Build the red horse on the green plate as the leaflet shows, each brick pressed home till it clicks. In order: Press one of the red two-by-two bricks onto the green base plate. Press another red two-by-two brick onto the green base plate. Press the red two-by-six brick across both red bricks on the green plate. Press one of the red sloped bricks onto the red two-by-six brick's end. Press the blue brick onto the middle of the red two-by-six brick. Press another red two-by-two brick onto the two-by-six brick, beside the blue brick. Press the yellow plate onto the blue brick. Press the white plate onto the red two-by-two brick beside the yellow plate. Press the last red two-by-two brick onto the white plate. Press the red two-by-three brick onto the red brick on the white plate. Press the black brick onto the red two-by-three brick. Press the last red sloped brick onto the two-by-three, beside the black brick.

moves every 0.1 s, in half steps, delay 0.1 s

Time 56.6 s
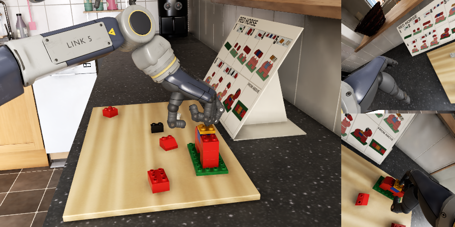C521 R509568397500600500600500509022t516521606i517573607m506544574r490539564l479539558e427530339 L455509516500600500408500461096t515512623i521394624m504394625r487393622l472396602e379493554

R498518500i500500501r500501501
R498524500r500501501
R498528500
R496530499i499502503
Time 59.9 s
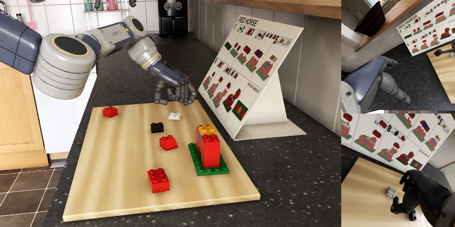C521 R500578459500600500598500482026t516519606i516576608m506544574r490540566l478539559e450530388 L455509517500600500408500461096t515512623i521394624m504394625r487393622l472396602e379493554

hold
hold
R497514497
R497528497
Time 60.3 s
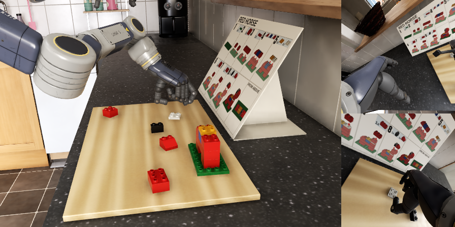C521 R500578459500600500598500482026t516519606i516576608m506544574r490540566l478539559e450531388 L455509516500600500408500461096t515512623i521394624m504394625r487393622l472396602e379493554

R499536498
R498538500t501503500i501496500
R498530500t501504500i501495500
R499518498i501495500
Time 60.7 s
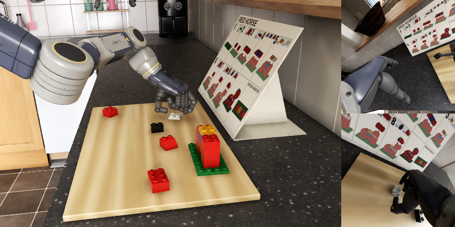C521 R500586459500600500598500482024t517520606i517574608m506544574r490540566l478539559e448534388 L455509516500600500408500461096t515512623i521394624m504394625r487393622l472396602e379493554

R499508498t500502500i500495500
Ri500496500
Rt500501501i500496501
Rt500503501i500496501
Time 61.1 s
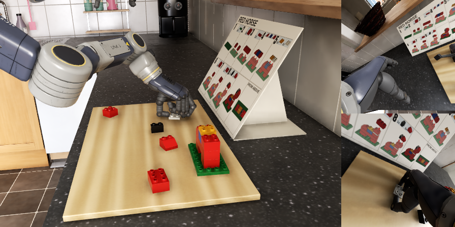C521 R500587459501600500598499482018t517523606i517568607m506544574r490540566l478539559e448535388 L455509516500600500408500461096t515512623i521394624m504394625r487393622l472396602e379493554

Rt500504501i500496501
Rt500501500i500499500
Rt501505498i501496498m500500498r500500498l501500499
R497504497t500508497i501493497m500500497r500500497l501500497
R497492495t500509498i501492497m500500497
R499478487t501509497i502490496m500500497r500500497l501500497e507486489
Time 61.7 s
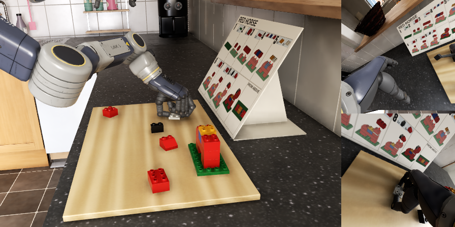C521 R500587458500600500598500482015t517525607i517567607m506544571r490540563l479539557e448535388 L455509516500600500408500461096t515512623i521394624m504394625r487393622l472396602e379493554

R507466465500496500500m500500497r500500497
R514462436500492500500t501510496m500500497r500500497l500500498
R518462412500490500500i501490496m500500497r500500497l500500498
R522462396500490500500e486490410
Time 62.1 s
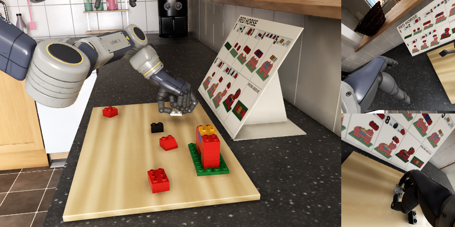C521 R502580449500600500599500486015t518525607i518567607m506544568r491540560l479539554e447533375 L455509517500600500408500461096t515512623i521394624m504394625r487393622l472396602e379493554

R525462393500488500500m500500497r500501497l500501498e479486410
R525462393500488500500e472486415
R524464395500488502500e468484422
R524466395500488502500m500501498r499501499l500501499e467484428
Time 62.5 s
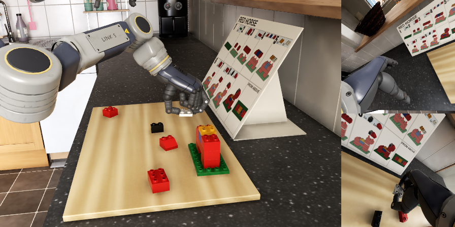C521 R508572425500600500600500495015t518525607i517567607m506544564r491541557l479540552e441530356 L455509516500600500408500461096t515512623i521394624m504394625r487393622l472396602e379493554

R525468393500488500500e463484433
R523474392500488500500e461486441
R521486400500490500500t500509496r500502499l500501499e465488452
R520496414500490500500e468494463
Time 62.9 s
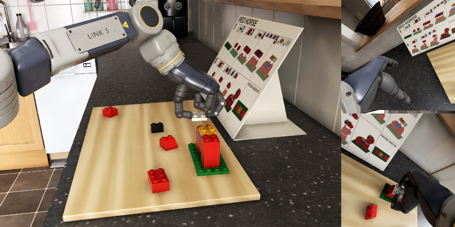C521 R514566401500600500600500504016t518525607i517567607m506545563r490542556l478541551e432526342 L455509516500600500408500461096t515512623i521394624m504394625r487393622l472396602e379493554

R513500441e481496479
R506500468500496500500
R501500488
hold
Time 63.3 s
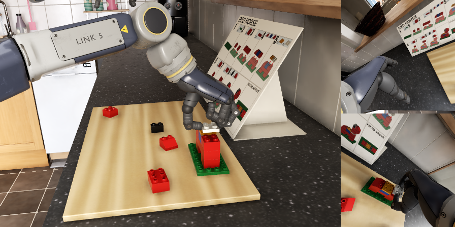C521 R517566390499600500600501509016t518525607i517567607m506545563r490543556l478542551e429526339 L455509516500600500408500461096t515512623i521394624m504394625r487393622l472396602e379493554

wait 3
R498498501
hold
R498498501
hold
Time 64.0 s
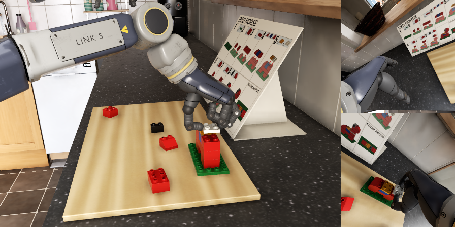C521 R517566390500600500600500509016t518525607i517567607m506545563r490543556l478542551e429526339 L455509516500600500408500461096t515512623i521394624m504394625r487393622l472396602e379493554

hold
R498500500504498501500
R498504500510496502500
R498512500
R496516499
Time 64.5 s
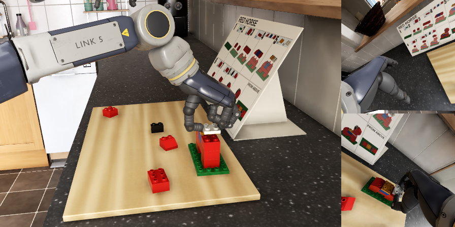C521 R517568390498600504599501511016t518525607i517567607m506545563r490543556l478542551e428527339 L455509516500600500408500461096t515512623i521394624m504394625r487393622l472396602e379493554

R496514501
R498508501
R498506501
R498506501
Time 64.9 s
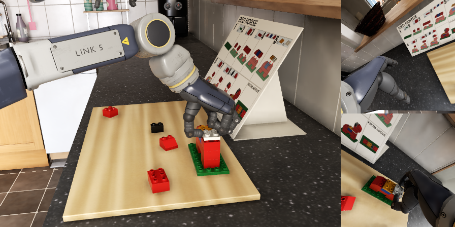C521 R517570390498600504599501511016t518525607i517567607m506545563r490543556l478542551e428529339 L455509516500600500408500461096t515512623i521394624m504394625r487393622l472396602e379493554

R498508500
R498512500
hold
hold
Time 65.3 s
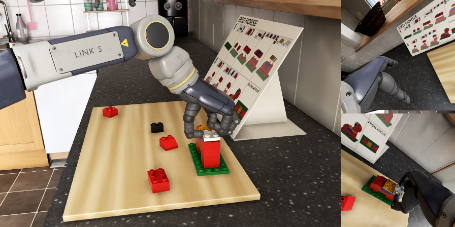C521 R517571390499600504599501511016t518525606i517567607m506545563r490543556l478542551e427529339 L455509516500600500408500461096t515512623i521394624m504394625r487393622l472396602e379493554

hold
R498504500t499505499i501495499
R498498500t499500500i500499500
Rt500498500i500501500
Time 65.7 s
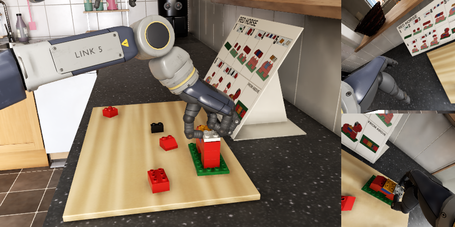C521 R517570390498600504599501511016t517525607i517567608m506545563r490543556l478542551e428529339 L455509516500600500408500461096t515512623i521394624m504394625r487393622l472396602e379493554

Rt500497500i500503500
Rt500496500i500504500
hold
Ri499502500m500499504r500499502l500499501
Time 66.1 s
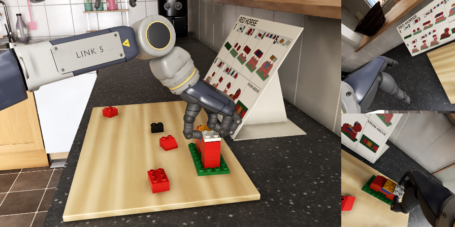C521 R517571390498600504599501511022t517521607i517571608m506545563r490543556l478542551e427529339 L455509516500600500408500461096t515512623i521394624m504394625r487393622l472396602e379493554

R498496501t499500500m500499506r500498506l501498505
R496484501m500500506r500499504l500498504
R492474500i500501500m500500506r500497504l501498504
R478478499496502499500m500500505r500498504l501498503e495488488
